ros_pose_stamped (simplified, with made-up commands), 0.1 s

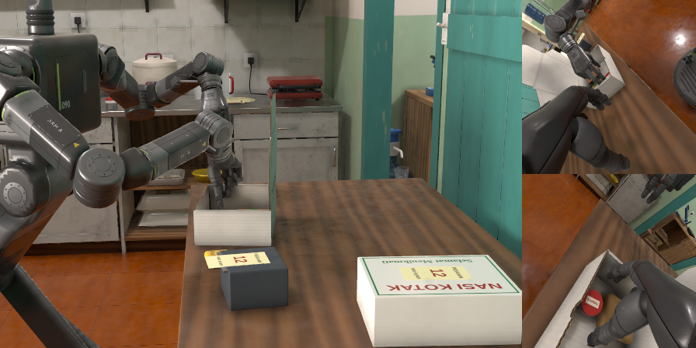R 419 86 67, 10 2 -99, -21 98 0, 92, tips 15 -7 124, 24 100 126, 7 101 125, -10 40 66, -21 39 60. L 311 342 168, 17 5 -98, -27 96 0, 88, tips 15 5 124, 24 -98 125, 6 -98 125, -10 -40 66, -22 -39 59. Base. Camera 973 -1507 543, -27 93 -24, 96 27 -1
right_pose: {position: {x: 0.4195, y: 0.0861, z: 0.0669}, orientation: {x: -0.107, y: 0.993, z: 0.007, w: 0.053}}
right_gripper: {position: 0.0925}
right_thumb: {thumb_x: 0.0147, thumb_y: -0.0069, thumb_z: 0.1244}
right_index: {index_x: 0.0242, index_y: 0.0998, index_z: 0.1256}
right_middle: {middle_x: 0.0066, middle_y: 0.1013, middle_z: 0.1251}
right_ring: {ring_x: -0.0096, ring_y: 0.0399, ring_z: 0.0660}
right_little: {little_x: -0.0211, little_y: 0.0390, little_z: 0.0595}
left_pose: {position: {x: 0.3109, y: 0.3424, z: 0.1681}, orientation: {x: -0.134, y: 0.987, z: 0.013, w: 0.087}}
left_gripper: {position: 0.0876}
left_thumb: {thumb_x: 0.0153, thumb_y: 0.0046, thumb_z: 0.1240}
left_index: {index_x: 0.0241, index_y: -0.0978, index_z: 0.1253}
left_middle: {middle_x: 0.0060, middle_y: -0.0980, middle_z: 0.1250}
left_ring: {ring_x: -0.0096, ring_y: -0.0399, ring_z: 0.0658}
left_little: {little_x: -0.0217, little_y: -0.0390, little_z: 0.0591}
base: {forward: 0.0000, left: 0.0000, turn_left: 0.000}

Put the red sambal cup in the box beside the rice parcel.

right_pose: {position: {x: 0.4270, y: 0.0737, z: 0.1140}, orientation: {x: -0.111, y: 0.993, z: 0.003, w: 0.051}}
right_gripper: {position: 0.0923}
right_thumb: {thumb_x: 0.0148, thumb_y: -0.0068, thumb_z: 0.1244}
right_index: {index_x: 0.0241, index_y: 0.0998, index_z: 0.1257}
right_middle: {middle_x: 0.0066, middle_y: 0.1003, middle_z: 0.1251}
right_ring: {ring_x: -0.0096, ring_y: 0.0399, ring_z: 0.0661}
right_little: {little_x: -0.0210, little_y: 0.0390, little_z: 0.0592}
left_pose: {position: {x: 0.3109, y: 0.3425, z: 0.1680}, orientation: {x: -0.134, y: 0.987, z: 0.013, w: 0.087}}
left_thumb: {thumb_x: 0.0153, thumb_y: 0.0050, thumb_z: 0.1239}
left_index: {index_x: 0.0240, index_y: -0.0980, index_z: 0.1252}
left_middle: {middle_x: 0.0060, middle_y: -0.0981, middle_z: 0.1250}
left_ring: {ring_x: -0.0096, ring_y: -0.0398, ring_z: 0.0658}
left_little: {little_x: -0.0215, little_y: -0.0390, little_z: 0.0591}
base: {forward: 0.0001, left: -0.0002, turn_left: 0.000}
